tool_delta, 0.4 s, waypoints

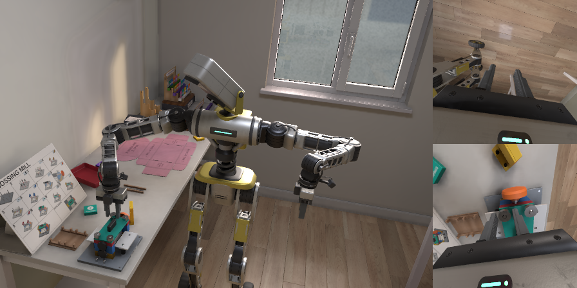R -360 958 1256, 0 100 0, 98 0 -18, 33. L 376 843 1177, -1 100 1, -24 0 -97, 40. Base. Camera 1072, 3 44 90, 100 -6 0

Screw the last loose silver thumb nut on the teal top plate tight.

R500500500500500501480 L500500500 B500500500
